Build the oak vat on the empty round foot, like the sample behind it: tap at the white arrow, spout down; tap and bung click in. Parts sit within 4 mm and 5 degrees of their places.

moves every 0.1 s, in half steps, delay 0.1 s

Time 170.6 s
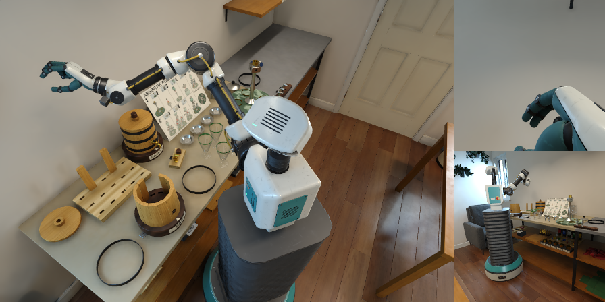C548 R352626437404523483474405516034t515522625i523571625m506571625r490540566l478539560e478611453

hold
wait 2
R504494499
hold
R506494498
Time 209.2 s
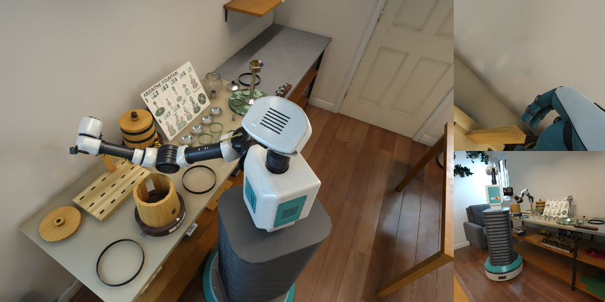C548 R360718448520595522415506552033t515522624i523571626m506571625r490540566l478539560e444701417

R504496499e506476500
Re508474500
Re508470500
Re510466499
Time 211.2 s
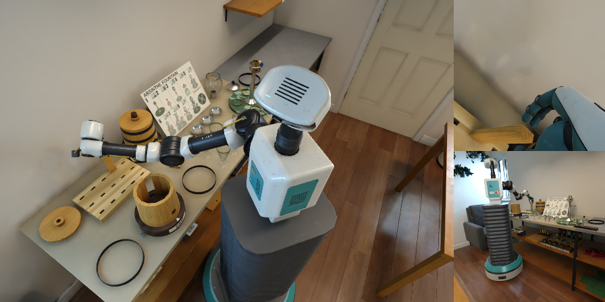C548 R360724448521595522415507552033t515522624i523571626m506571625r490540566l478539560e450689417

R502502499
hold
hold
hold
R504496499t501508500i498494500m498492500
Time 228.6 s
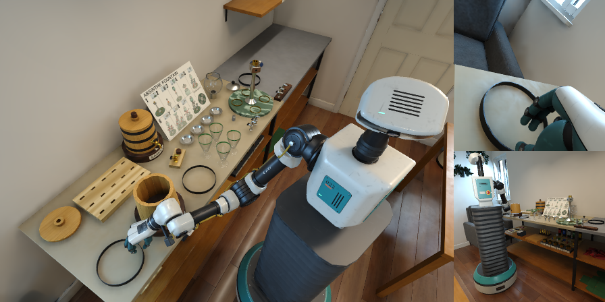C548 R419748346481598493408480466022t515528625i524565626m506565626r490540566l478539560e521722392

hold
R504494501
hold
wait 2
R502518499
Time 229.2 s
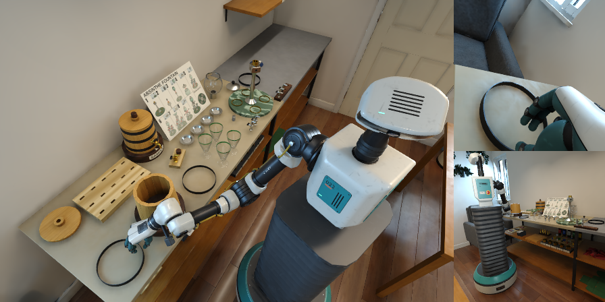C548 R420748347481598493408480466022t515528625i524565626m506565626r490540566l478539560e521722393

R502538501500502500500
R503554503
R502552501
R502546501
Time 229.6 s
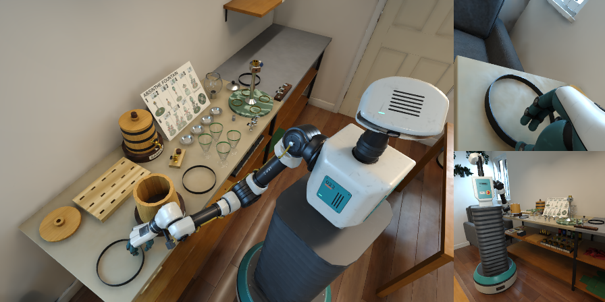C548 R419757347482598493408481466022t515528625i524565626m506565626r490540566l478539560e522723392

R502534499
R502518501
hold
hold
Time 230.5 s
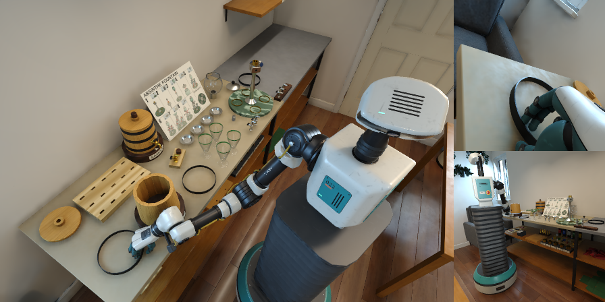C548 R419763347482598493408480467022t516529624i524567626m506565626r490540566l478539560e523723392

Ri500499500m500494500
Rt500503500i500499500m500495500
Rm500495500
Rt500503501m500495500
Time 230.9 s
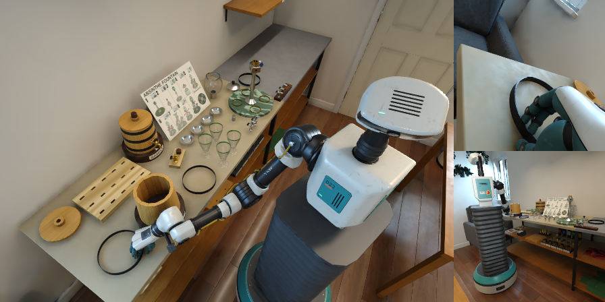C548 R419763347482598493408480467015t515532624i524567626m506558625r490540566l478539560e524723392

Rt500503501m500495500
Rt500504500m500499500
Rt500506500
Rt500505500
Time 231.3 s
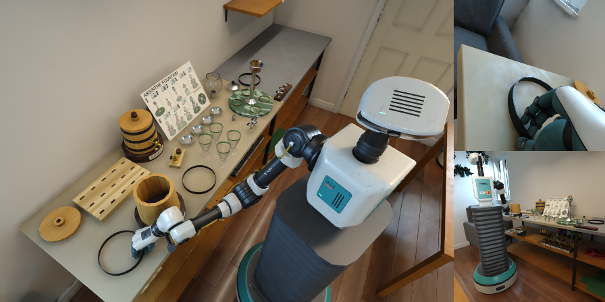C548 R420763347482598493408480466008t515536625i524566625m507553626r490540566l478539560e524723392

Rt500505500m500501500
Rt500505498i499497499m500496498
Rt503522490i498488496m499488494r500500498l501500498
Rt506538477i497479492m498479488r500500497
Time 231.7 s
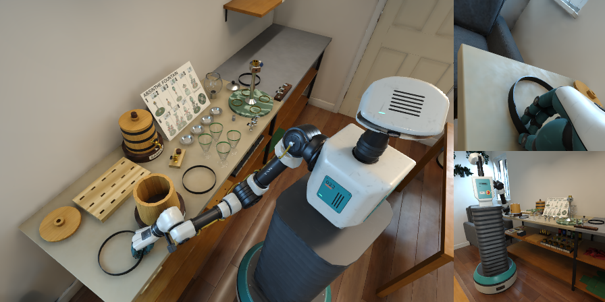C548 R420763347482598493408480466003t515541624i524565625m507554625r490540566l478539560e524723392

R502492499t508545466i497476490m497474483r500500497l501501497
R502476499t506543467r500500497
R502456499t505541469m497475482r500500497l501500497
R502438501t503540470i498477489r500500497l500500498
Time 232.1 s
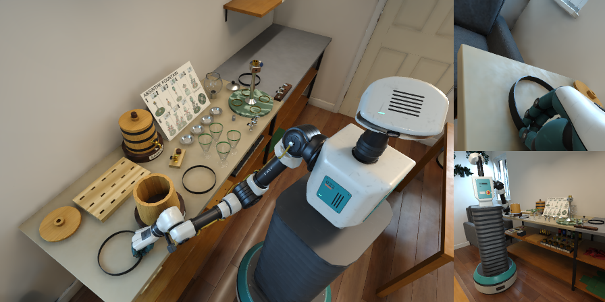C548 R419761347482598493408480466000t519547622i522560624m506551625r490540562l479540556e523723392

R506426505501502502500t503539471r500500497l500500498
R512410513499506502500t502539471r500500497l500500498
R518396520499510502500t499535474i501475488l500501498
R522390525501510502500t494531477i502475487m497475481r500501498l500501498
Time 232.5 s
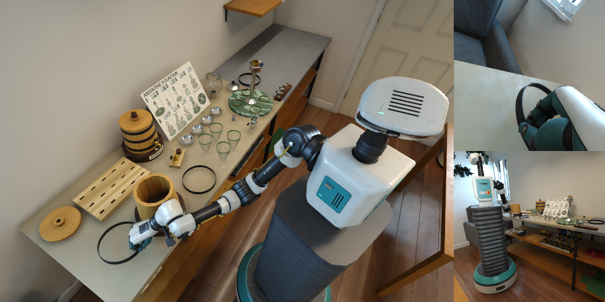C548 R421746348481598493407479469000t525554619i518561624m506551625r491540559l479540553e522723396

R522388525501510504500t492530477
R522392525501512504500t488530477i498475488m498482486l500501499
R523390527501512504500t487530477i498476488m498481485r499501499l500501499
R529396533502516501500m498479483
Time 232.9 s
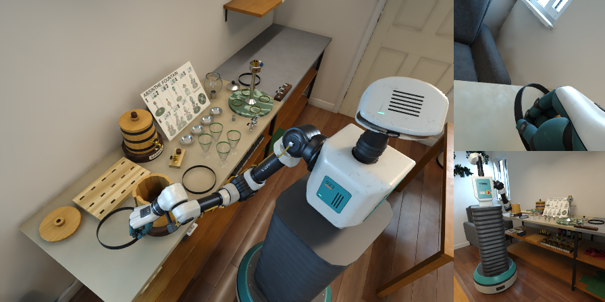C548 R424724353478597494406477475000t528554619i521560624m506548624r491541557l478541552e518720399

R536404543503520503500m498477482r499501499
R550430560502528506500t487529478m497474479r500502499
R564454579502536508500m497471476
R571476589502540508500m496466472
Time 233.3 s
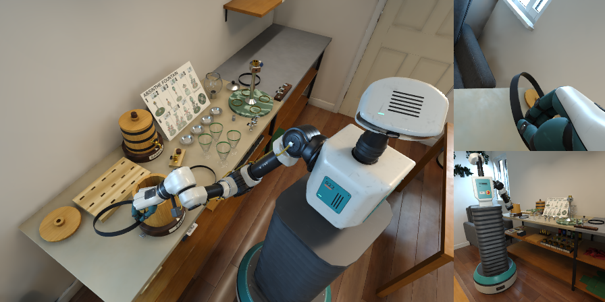C548 R430708360475597496404474486000t527554619i521561624m506556628r490542556l478542551e516719403

R573486595502542508500t493528480i498476489m495460469
R568488586502538508500t514530477m496467478
R559490572502534506500i500500501
R544500549501526504500t514528478i500502502m496466477
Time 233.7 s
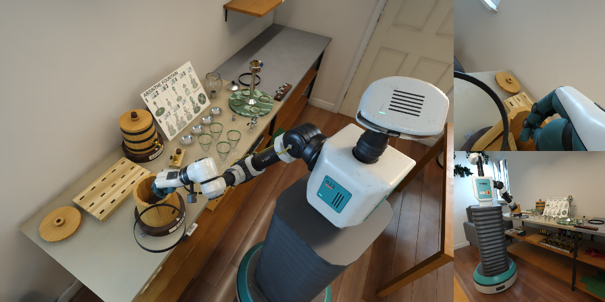C548 R444704379468595504406468511000t508559615i520539614m507559628r490543556l478542551e523719420

R530508531501518504500t513528478i500500501m496465477
R515510514501510502500i499497499
Rt512527479
Ri500496498
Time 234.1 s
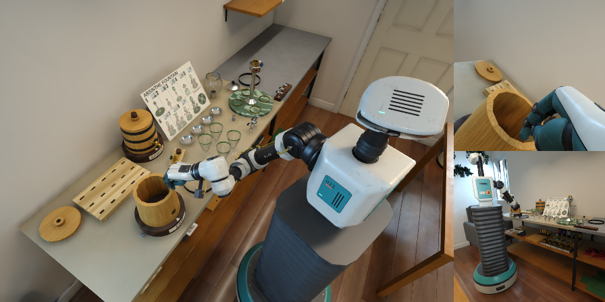C548 R451705387466594508409465523000t510562615i520542617m507560629r490543556l478542551e527718429

R501498498t511521486i502499499m496468481r500501498l500501498
Rt510515492i503503500m497472484
Rt508508497i503507502m497475487r499501498
Rt506501500i503510504m497479490r499501498l500501498
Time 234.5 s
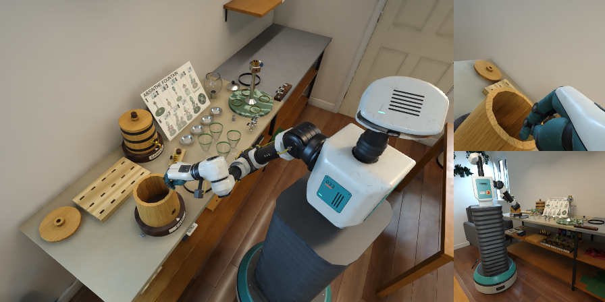C548 R451706387467594508409466524000t510562616i521542617m508561630r490544554l478543550e527717429

Rt504494504i502511505m497483494
Rt504487506i502511504m499488496l500501499
Rt505487506i501508503m501490497r500500501l501499502
Rt504489504r500499504l501498504
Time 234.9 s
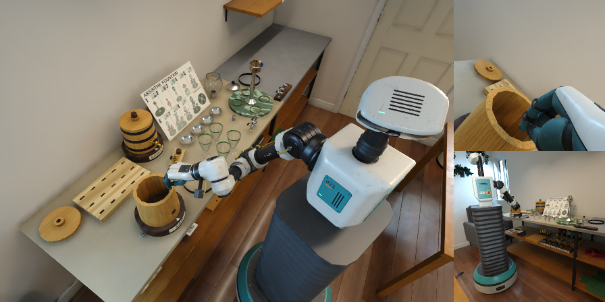C548 R451706387467594508409466523000t511554620i524557623m506558630r490544553l477544548e527717429

Rr500498505l501498505
Ri499500501r500498504l501498504
Rr500499503
hold
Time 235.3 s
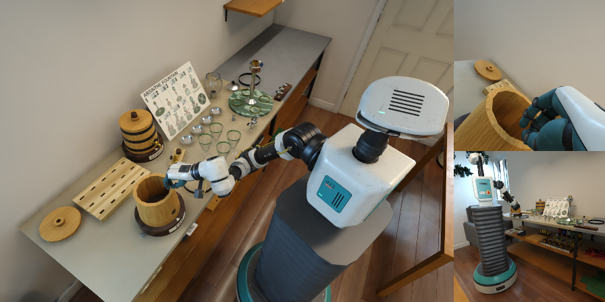C548 R451706387467594508409466523000t514546623i524560624m505553629r490542558l478541553e527717429

Rl501500501
hold
hold
hold
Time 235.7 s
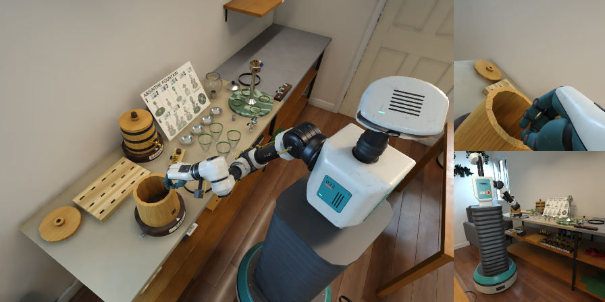C548 R451706387467594508409466523000t514546623i524559625m505552628r490541560l479540554e527717429

hold
hold
hold
hold
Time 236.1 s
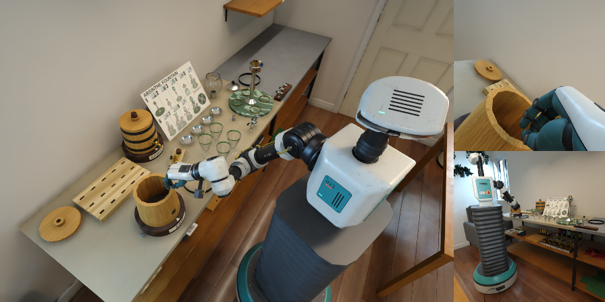C548 R451706387467594508409466523000t514546623i524559625m505552628r490542560l479540554e527717429

hold
Rm501497498
hold
hold
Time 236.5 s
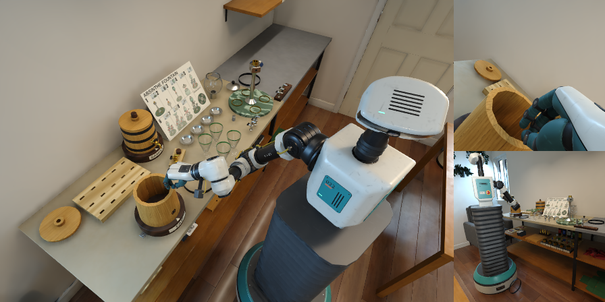C548 R451706387467594508409466523000t514546623i524559625m506552628r490542560l479540554e527717429

hold
hold
Rm499498499
hold
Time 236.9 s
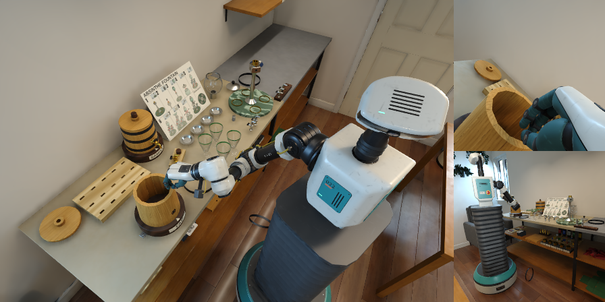C548 R451706387467594508409466523000t514546623i524559625m506552628r490542560l479540554e527717429

hold
hold
hold
hold
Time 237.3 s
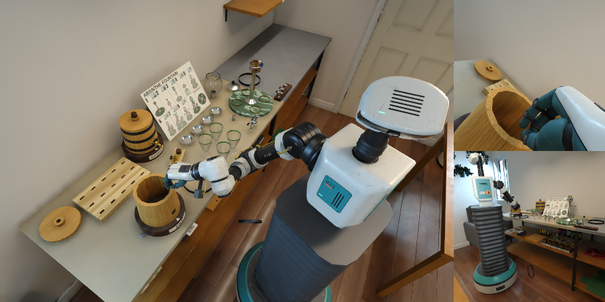C548 R451706387467594508409466523000t514546623i524559625m505552628r490542560l479540554e527717429

hold
hold
hold
hold
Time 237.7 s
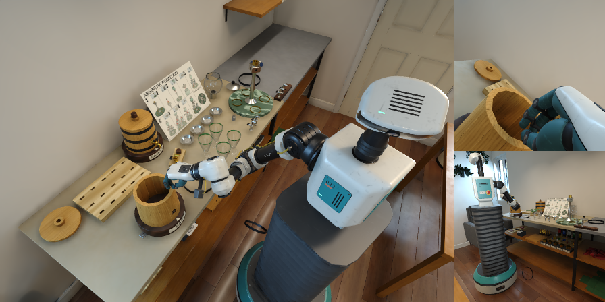C548 R451706387467594508409466523000t514546623i524559625m505552628r490542560l479540554e527717429

hold
Rt499500500
hold
hold
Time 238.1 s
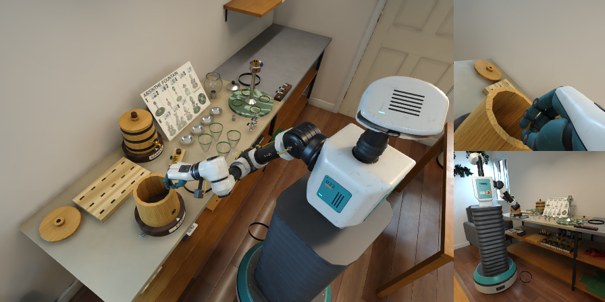C548 R451706387467594508409466523000t514546623i524559625m505552628r490542560l479540554e527717429

Rm500497498
hold
hold
hold
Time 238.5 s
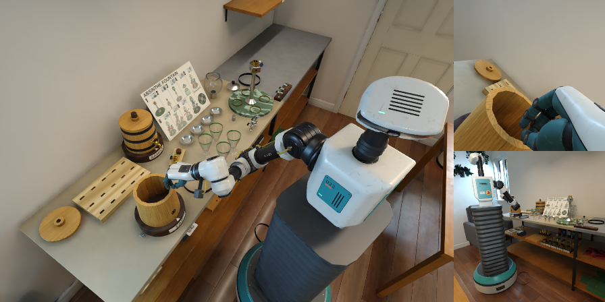C548 R451706387467594508409466523000t514546623i524559625m505552628r490542560l479540554e527717429

Rm500497499
hold
hold
hold
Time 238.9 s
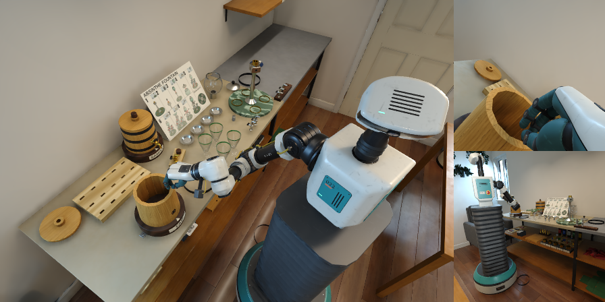C548 R451706387467594508409466523000t514546623i524559625m505552628r490542560l479540554e527717429

hold
hold
hold
Rm500498499 B500500498
B500501492
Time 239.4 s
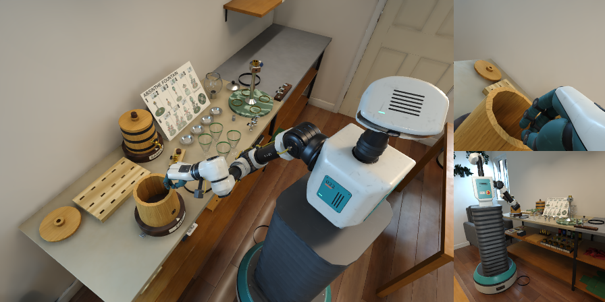C548 R451706387467594508409466523000t514546623i524559625m505552628r490542560l479540554e527717429

B499502483
B498503474
B498503465
B498504458
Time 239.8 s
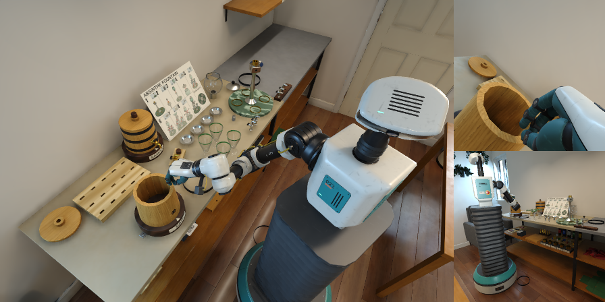C548 R452706393467594510410466527000t514546623i524559625m505552628r490542560l479540554e531717431

B498505450
B497506443
B497506436
B497507430
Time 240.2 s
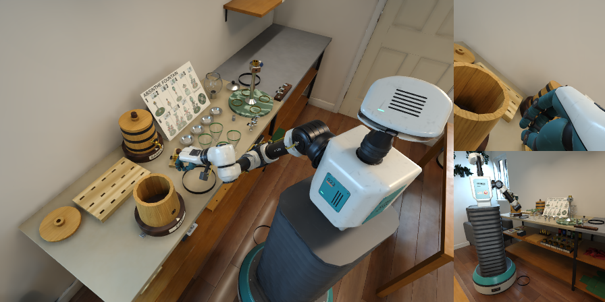C548 R462706414469594515416466542000t514546623i524559625m505552628r490542560l479540554e547717441

B497507426
B496508421
B496508418
B496509415
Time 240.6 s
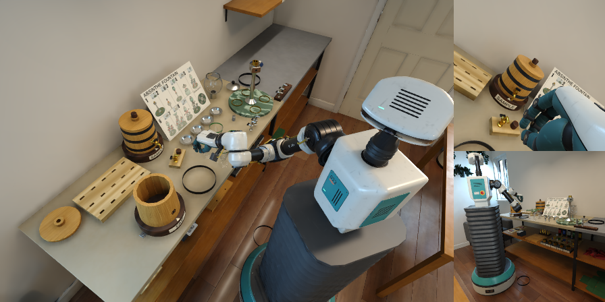C548 R479706440473594521427466559000t514546623i524559625m505552628r490542560l479540554e569717447

B496509415
B496509413
B496508412
B496508415
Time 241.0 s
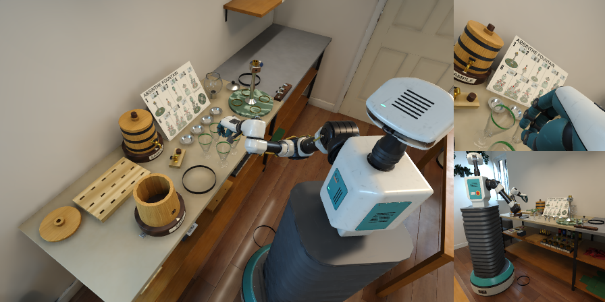C548 R506706464479594527444466575000t514546623i524559625m505552628r490542560l479540554e594717449

B496508417
B496508420
B496508423
B496508428
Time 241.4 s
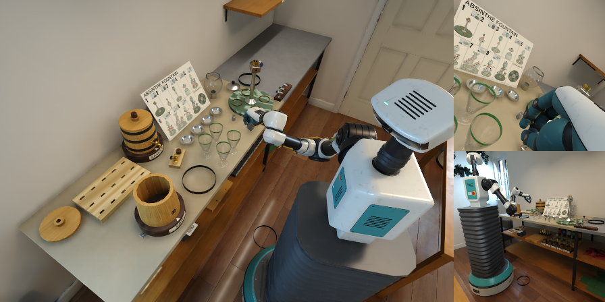C548 R535706480486594531463466586000t514546623i524559625m505552628r490542560l479540554e617717445

B497507433
B497506438
B498505447
B498505454
